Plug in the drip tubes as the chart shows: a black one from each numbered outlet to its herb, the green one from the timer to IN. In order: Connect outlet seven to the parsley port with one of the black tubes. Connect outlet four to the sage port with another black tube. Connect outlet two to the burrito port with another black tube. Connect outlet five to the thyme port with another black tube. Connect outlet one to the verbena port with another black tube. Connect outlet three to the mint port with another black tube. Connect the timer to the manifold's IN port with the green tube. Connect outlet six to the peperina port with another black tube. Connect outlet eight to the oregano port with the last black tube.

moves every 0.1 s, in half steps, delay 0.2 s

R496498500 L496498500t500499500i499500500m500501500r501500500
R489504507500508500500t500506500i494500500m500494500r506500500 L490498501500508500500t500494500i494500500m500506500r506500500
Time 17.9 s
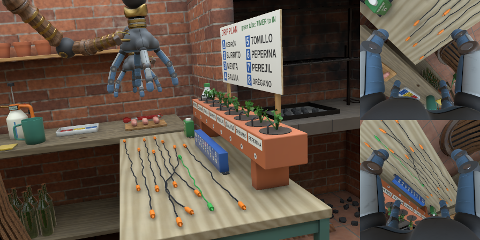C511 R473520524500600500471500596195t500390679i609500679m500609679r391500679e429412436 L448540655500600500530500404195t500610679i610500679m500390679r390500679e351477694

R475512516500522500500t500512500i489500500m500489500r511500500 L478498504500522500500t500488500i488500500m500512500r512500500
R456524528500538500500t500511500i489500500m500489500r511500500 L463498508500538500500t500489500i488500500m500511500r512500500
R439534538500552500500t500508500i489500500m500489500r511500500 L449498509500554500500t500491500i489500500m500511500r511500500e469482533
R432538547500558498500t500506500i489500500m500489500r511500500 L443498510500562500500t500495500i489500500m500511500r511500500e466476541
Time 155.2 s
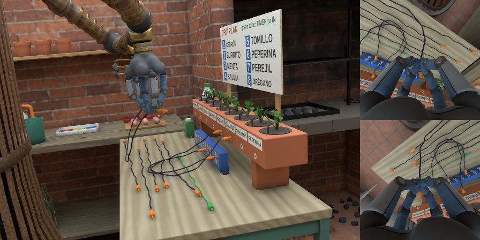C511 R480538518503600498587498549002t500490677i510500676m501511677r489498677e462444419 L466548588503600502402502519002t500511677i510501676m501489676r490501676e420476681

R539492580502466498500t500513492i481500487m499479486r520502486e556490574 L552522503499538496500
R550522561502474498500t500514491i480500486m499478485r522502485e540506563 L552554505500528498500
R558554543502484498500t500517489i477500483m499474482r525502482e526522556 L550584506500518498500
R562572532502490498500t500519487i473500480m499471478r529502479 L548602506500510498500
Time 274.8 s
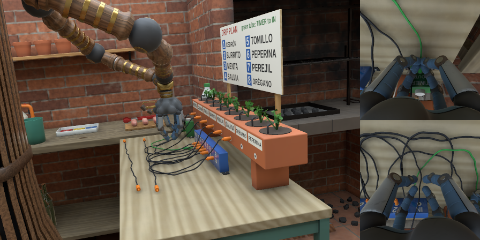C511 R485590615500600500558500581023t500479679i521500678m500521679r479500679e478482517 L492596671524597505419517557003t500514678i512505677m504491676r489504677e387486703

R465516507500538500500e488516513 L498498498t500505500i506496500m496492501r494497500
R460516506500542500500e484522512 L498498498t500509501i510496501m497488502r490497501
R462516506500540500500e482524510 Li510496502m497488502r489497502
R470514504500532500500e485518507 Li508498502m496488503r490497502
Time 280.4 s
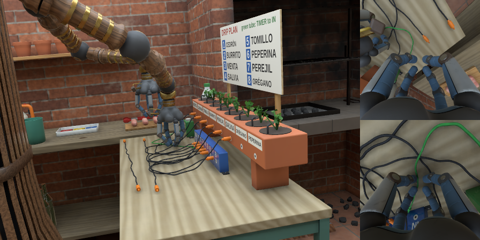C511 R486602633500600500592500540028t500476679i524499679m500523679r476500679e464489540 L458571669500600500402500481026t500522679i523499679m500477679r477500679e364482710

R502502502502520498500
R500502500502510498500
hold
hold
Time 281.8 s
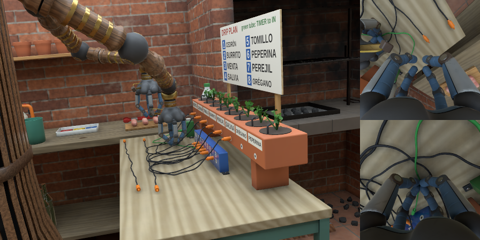C511 R488603634501600500597499524006t500485675i512500673m500512673r488500673e463490541 L459571670500600500402500481026t500522679i523499679m500477679r477500679e364482710

Rt500503499i495500498m500494498r505500498
Ri493500497m500493497r506500497
Rt500504499r506500497
Ri494500497m500494497r506501497
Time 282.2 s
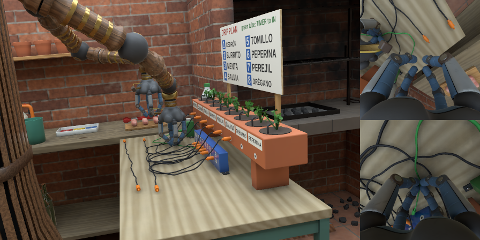C511 R488603634500600500597500524006t500486675i512500674m500511674r488499674e463490541 L459571670500600500402500481026t500522679i523499679m500477679r477500679e364482710

Rt500504498
hold
Ri493500497
hold
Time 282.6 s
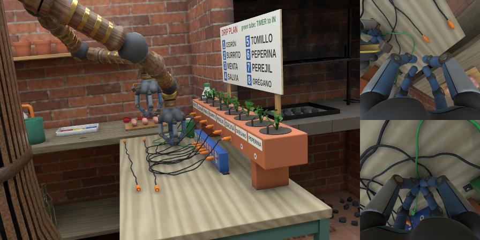C511 R488603634500600500597500524004t500487675i512500674m500511674r489500674e463490541 L458571670500600500402500481026t500522679i523499679m500477679r477500679e364482710

hold
R496498501500502498500r505501497
R493498504500506500500t500504498e493494516
R488498509502508500500m500493496e494494518
R486498511502508500500
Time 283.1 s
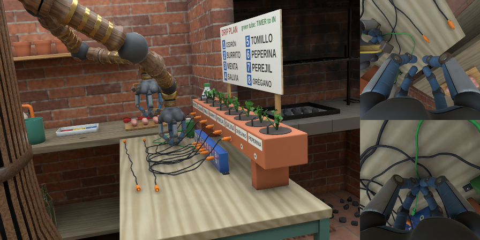C511 R487603634500600500597500522004t500487675i511500675m500511675r490499674e463489542 L459571669500600500402500481026t500522679i523499679m500477679r477500679e364482710

R482498512500508500500
R478498511500508500500
R474498512500506500500 Li501500500
R471498510500504500500 Li504499502
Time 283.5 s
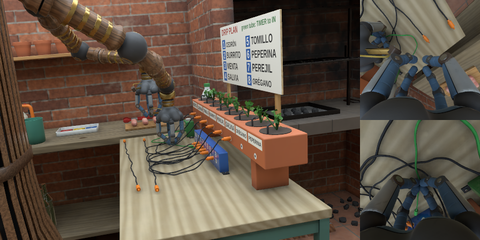C511 R484603637500600500599500517004t500487675i511500675m500511675r489500674e462489544 L458571670500600500402500481026t500522679i519501677m500477679r477500679e364482710

R471498508r506500497 Li507499503
R474498503498504498500 Li509500504
R473498499 Li507501503
R475498497 Li503501501
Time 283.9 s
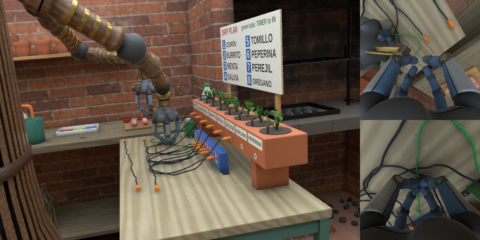C511 R479603639500600501599500515004t500488675i511500675m500511675r489500674e461490544 L459571669500600499402500481026t500522679i522499679m500477679r477500679e364482710

R481498496 Li499500499
R485498497 Li498500499
R491496498t500501500i498500498m500498498r502500499 Li498500499
R498494498t500494502i505500502m500506502r494501503
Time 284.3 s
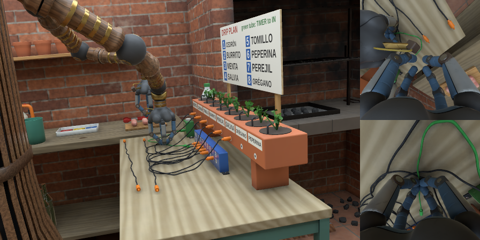C511 R474603639500600500599500514004t500488675i511500675m500511675r489499674e461491543 L458571670500600500402500481026t500522679i524500679m500477679r477500679e364482710

R500494498t500491503i511500504m500511504r489501504
R497494496t500491503i511500504m500510504r489500504
R499488496i511500503
R501482496i508500503
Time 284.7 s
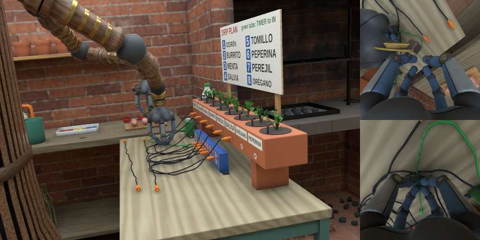C511 R474602639500600500599500514021t500479678i519500678m500520678r481500678e461491543 L459571670500600500402500481026t500522679i523500679m500477679r477500679e364482710

R507476492
R514474487500498500500i500499500e515484495
R524480479500496500500i497500499
R535490472500494500500
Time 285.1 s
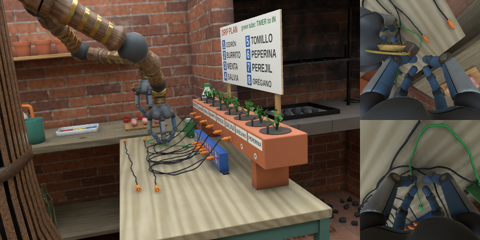C511 R476598638500600500599500514026t500477679i526500680m500522679r478500679e464489541 L458571670500600500402500481026t500522679i523500679m500477679r477500679e364482710

R539494469
R537494472500496500500
R532496475498496500500
R521496481498496500500
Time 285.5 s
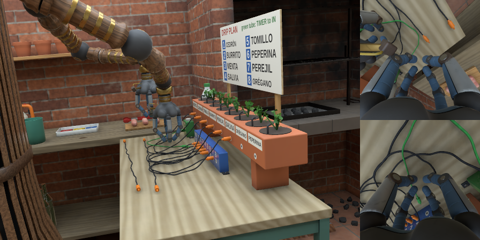C511 R484597632500600501598499518026t500477679i523500679m500522679r478500679e468488535 L459571669500600500402500480026t500522679i523500679m500477679r477500679e364482710

R510498490500498500500
R501498496
hold
hold
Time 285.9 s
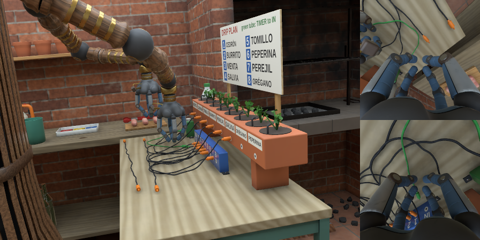C511 R488597630500600500598500520026t500477679i523500679m500522679r478500679e469488534 L458571670500600500402500481026t500522679i523500679m500477679r477500679e364482710

hold
hold
R496498493500494500500 L495496507500508500500
R493498487500486500500 L494494518500518500500
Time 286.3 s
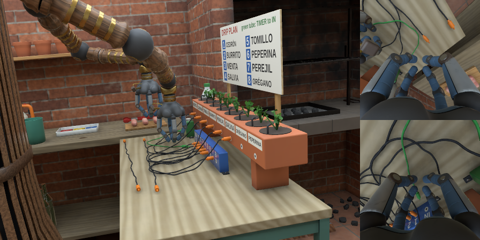C511 R487597630500600500598500520026t500477679i523500679m500522679r478500679e469488534 L459571670500600500402500481026t500522679i523500679m500477679r477500679e364482710

R488498480500478500500e508494488 L490492529500526500500e495468515
R487498476500472500500 L485492538500534500500
R490498480500474500500 L485490544500538500500
R491498486500482500500 L486490542500538500500
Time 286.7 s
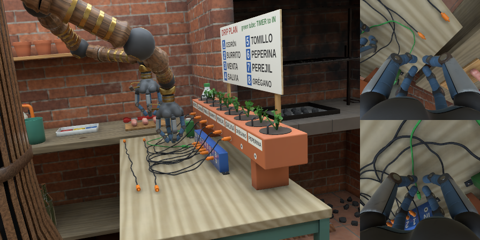C511 R486596627500600500594500535026t500477679i523500679m500522679r478500679e471487530 L457570676500600500400500500026t500522679i523500679m500477679r477500679e362476713

R494498491500492500500 L491490533500530500500
R497498495 L492494522500520500500
L496496511
hold
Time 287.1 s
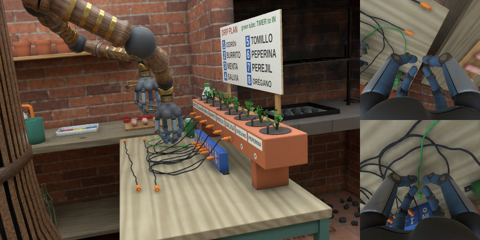C511 R485596625500600500590500543026t500477679i523500679m500522679r478500679e472487528 L455569684500600500403500523026t500522679i523500679m500477679r477500679e359470715

L497498496502500500500
L497498496
hold
hold
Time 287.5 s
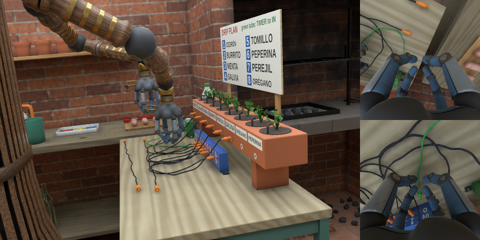C511 R485597625500600500590500543026t500477679i523500679m500522679r478500679e472487528 L455569684500600500403500524026t500522679i523500679m500477679r477500679e359470715

hold
hold
L497498496
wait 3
R511500494500498500500
R522504487500494500500
R527510484500494500500
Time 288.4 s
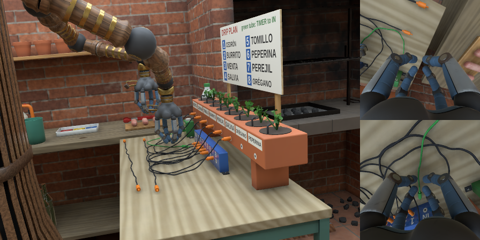C511 R486597625500600500590500543026t500477679i523500679m500522679r478500679e472487528 L454569684500600500403500524026t500522679i523500679m500477679r477500679e359470715

R527516484500494500500
R518520488
R507520494
R500516498
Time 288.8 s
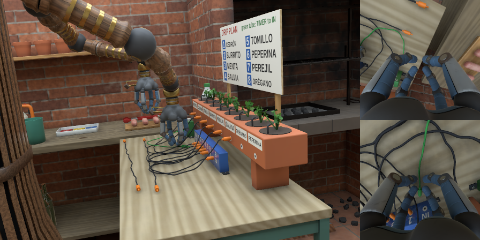C511 R492600622500600500588500547026t500477679i523500679m500522679r478500679e471488528 L455569684500600500403500524026t500522679i523500679m500477679r477500679e359470715

R498510498
R497506496
hold
Rt500505500i495500500m500495500r505500500
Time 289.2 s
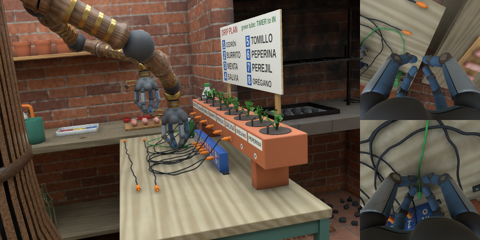C511 R492602622500600500588500547025t500477679i523500679m500522679r478500679e470489529 L454569684500600500403500524026t500522679i523500679m500477679r477500679e359469715

hold
Rt500505500i495500500m500495500r505500500
Rt500505500i495500500m500495500r505500500
Rt500502499i497500499m500497499r503500499
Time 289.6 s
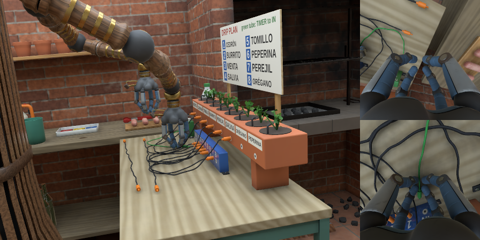C511 R492602622500600500588500547016t500482679i518500679m500518679r482500679e470489529 L454569684500600500403500524026t500522679i523500679m500477679r477500679e359470715

Rt500506497i492500496m500492496r509500496
Rt500509495i487500492m500486492r514500492
Rt500509496i487500493m500486493r514501493
Rr512501493
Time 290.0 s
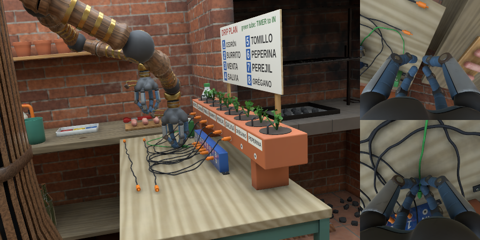C511 R492603622500600500588500547006t500488677i512500676m501513677r487499677e470489529 L454569684500600500403500524026t500522679i523500679m500477679r477500679e359470715

hold
hold
L498498498
hold
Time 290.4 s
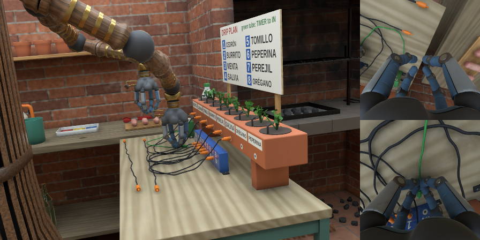C511 R492603622500600500588500547003t500489677i510500676m501512677r488498677e470489529 L454569684500600500403500524026t500522679i523500679m500477679r477500679e359470715

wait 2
R497500496t500513492i481500488m499479486r521502486
R497496496500496500500t500521485i470500477m499467475r533502475e500494508
R495488497500484500500t500523483i467500474m499465472r535502472e505488505
R497482495500474498500t500523483e508486500
R498480490501466496500t500521485i471500477m499469476r532502476e511486496
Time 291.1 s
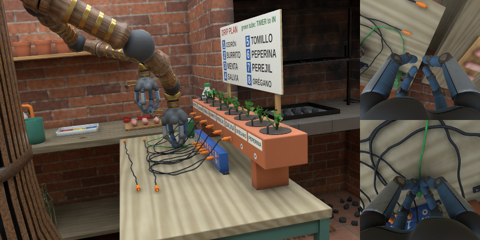C511 R491602622500600500586500552001t500489677i509500676m501511676r489498677e471488529 L454569684500600500403500524026t500522679i523500679m500477679r477500679e359470715

R499478488501460496500t500523483i468500474m499466472r535502472
R503478485499458496500
R506480480499460496500
R506486478499470496500
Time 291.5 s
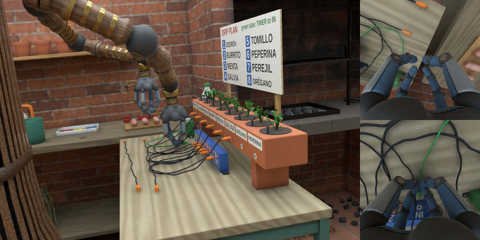C511 R492598620504600500567497574001t500490676i509500676m501511676r489498676e474485525 L454569684500600500403500524026t500522679i523500679m500477679r477500679e359469715

R508492478500480498500
R506494482500488500500
R503496487500494500500t500521485i471500477m499469476r531502476
R503498493t500516490i477500484m499475483r525502483
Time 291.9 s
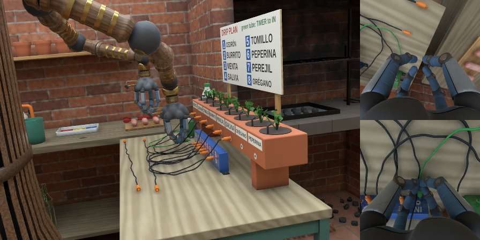C511 R494596616505600501553496585001t500490676i509500675m501511676r489498676e477483520 L454569684500600500403500524026t500522679i523500679m500477679r477500679e359469715

Rt500510494i485500490m499483489r517502489
Rt500509495i487500492m499485491r515502491
hold
hold
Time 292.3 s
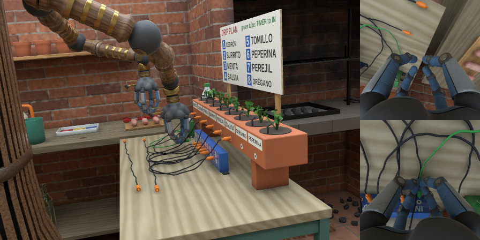C511 R494596615505600501552496585002t500489677i510500676m501511677r489498677e477483520 L454569684500600500403500524026t500522679i523500679m500477679r477500679e359469715

hold
Rr516502490
R499498496
R504498497
R510498500e499496513
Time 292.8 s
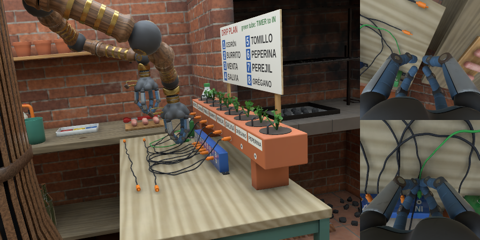C511 R494596615505600501552496585002t500489677i510500676m501511677r488498677e477483520 L454569684500600500403500524026t500522679i523500679m500477679r477500679e359469715

R515498503502502500500e499494516
R515498503
R513500501500502500500
R512502499
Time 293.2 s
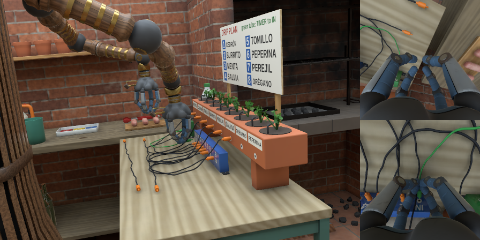C511 R497596616505600502553496585002t500489677i510500676m501511677r488498677e477482521 L454569684500600500403500524026t500522679i523500679m500477679r477500679e359469715

R510502498
R508502498502500498500
R506502501
R506500499501500496500
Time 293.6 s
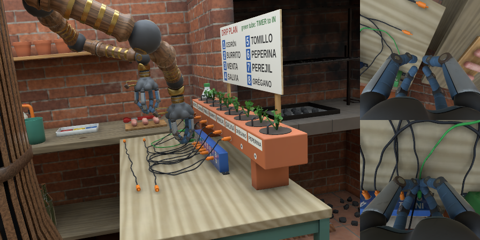C511 R500597616505600501553496584002t500489677i510500676m501511677r488498677e476483522 L454569684500600500403500524026t500522679i523500679m500477679r477500679e359469715

R506496499502502491500
R508492498503502487500t500511493i484500490m499482489r518503489
R510494500503500487500t500514491i481500487m499479486r522503486
R512496499502500489500t500517489i477501484m499475482r525503482
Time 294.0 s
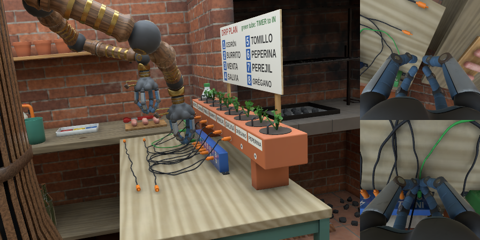C511 R501597617510600502554493584002t500489677i510499676m501511677r489497677e477482521 L454569684500600500403500524026t500522679i523500679m500477679r477500679e359469715

R512496498502502491500t500519487i473501481m499472479r529503479
R512496498503502493500t500522485i470501477m499469476r532503476
R512498498501500496500t500524482i467501473m499466472r535503472
hold
